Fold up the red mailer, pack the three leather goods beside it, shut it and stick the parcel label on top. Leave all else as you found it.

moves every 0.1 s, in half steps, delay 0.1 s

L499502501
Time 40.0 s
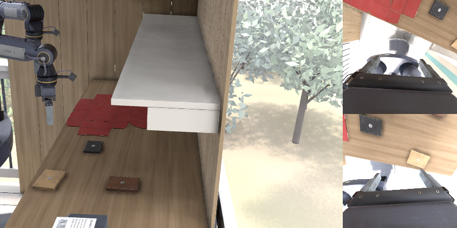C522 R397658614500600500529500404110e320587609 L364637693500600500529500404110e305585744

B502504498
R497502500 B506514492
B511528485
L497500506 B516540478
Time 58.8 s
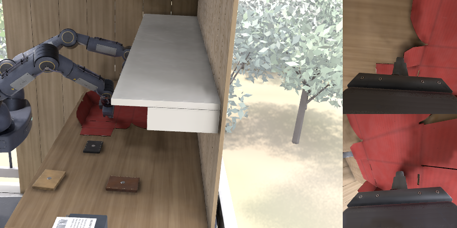C522 R436707738501581559500559419000e383617666 L451699797500600501500501400000e374626798

L500472449
L502480445
L500490446
L499496448
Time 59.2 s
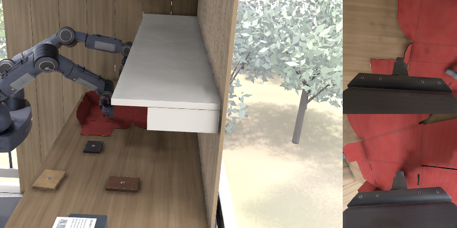C522 R436707738501581559500559419000e383617666 L451693787500600501500501400000e374624793

L499508450
L501518455
L501526457
L501532460
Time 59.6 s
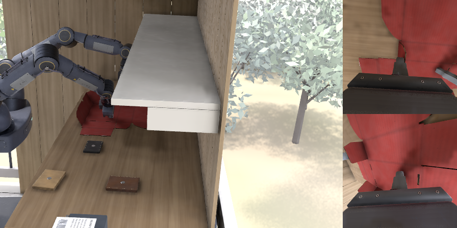C522 R436707738501581559500559419000e383617666 L451694776500600500500500400000e375624788

L500536467
L500542473e508514497
L499546480
L498540490499500499500
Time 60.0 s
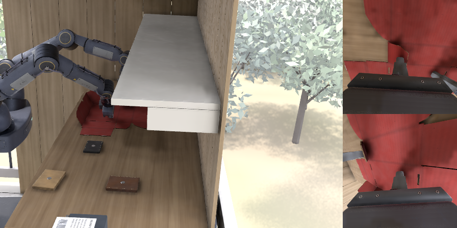C522 R436707738501581559500559419000e383617666 L451703770500600500500500400000e377627787

L482498502494500486500
L464458513487500472500
L440462516486500468500
L424490512487500472500
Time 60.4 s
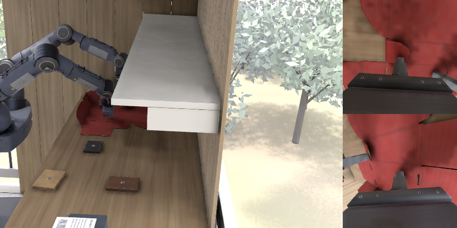C522 R436707738501581559500559419000e383617666 L446700771514599494499494400000e365612796

L428522505498500485500
L448546504511500497500
L473546500511500502500
L492532500
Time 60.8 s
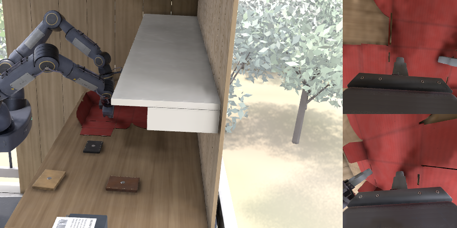C522 R436707738501581559500559419000e383617666 L433706772523597495499496400000e359606797

L499526501
L499530501
L499534501
hold
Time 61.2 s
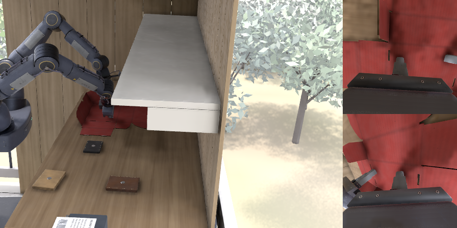C522 R436707738501581559500559419000e383617666 L432707772524597496499496400000e359606797

hold
R482486490483500504500
R468446479469500502500
R453426463464500495500
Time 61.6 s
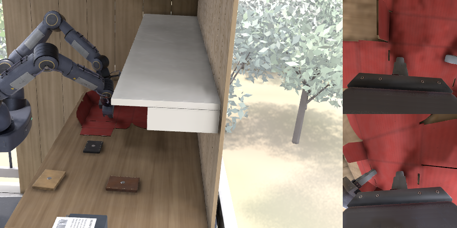C522 R434704737500585552499552415000e378610670 L432707772523597496499496400000e359606797

R445436447466502490500
R440446441464504489500
R436452439464504486500
R429458441467504486500
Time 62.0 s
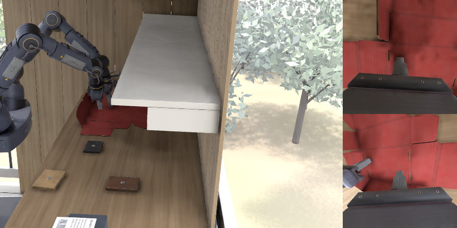C522 R421690726508596528501528404000e358594671 L432707772523597496499496400000e359606797

R422468446468504487500
R411484455471502487500
R402500462475502488500
R400518474484502488500
